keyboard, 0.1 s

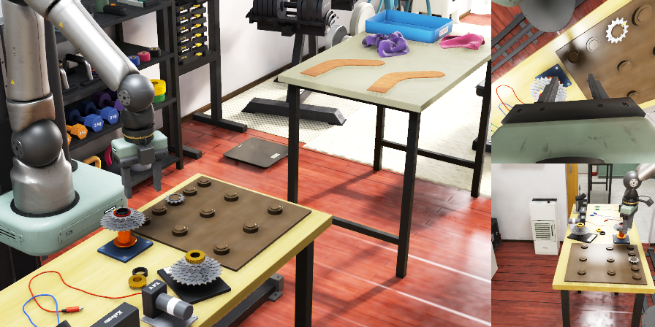R -234 800 1537, 0 100 0, 87 0 49, 58. Camera 900, -1 43 90, 100 1 0

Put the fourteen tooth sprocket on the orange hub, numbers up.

> d6 f4 w12 e4
